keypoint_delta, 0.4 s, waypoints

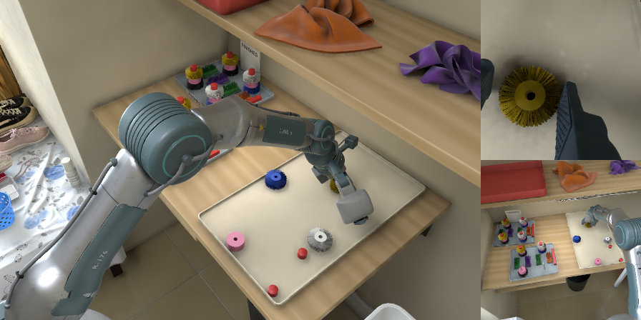R 266 788 689, 49 86 15, 30 0 -95, 63. Base. Camera 816, -1 70 71, 100 1 0

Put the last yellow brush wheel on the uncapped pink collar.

R503503499503502485493502519 B500500500
